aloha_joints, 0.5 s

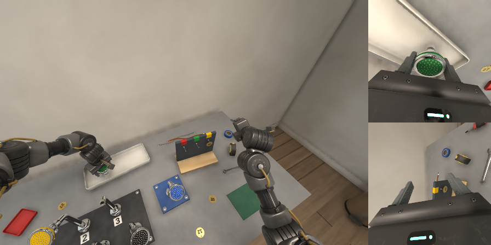R joints 19 7 -21 115 33 -78 48, 622 -222 325, 80 0 -60, -52 -49 -70, 87. L joints 61 45 -99 66 -52 -18 -12, 524 474 59, 10 17 -98, -84 53 0, 64. Torso joints 938. Base. Head 3 45. Camera 132 4 837, 71 3 -70, 5 -100 0
[1.061, 0.777, -1.730, 1.153, -0.915, -0.321, -0.207, 0.58, 0.328, 0.116, -0.363, 2.001, 0.583, -1.365, 0.846, 0.79, 0.938, 0.000, 0.000, 0.000, 0.048, 0.778]

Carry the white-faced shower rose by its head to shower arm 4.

[1.066, 0.781, -1.728, 1.164, -0.923, -0.324, -0.201, 0.81, 0.328, 0.116, -0.362, 2.002, 0.582, -1.364, 0.846, 0.79, 0.938, 0.000, 0.000, 0.000, 0.048, 0.778]
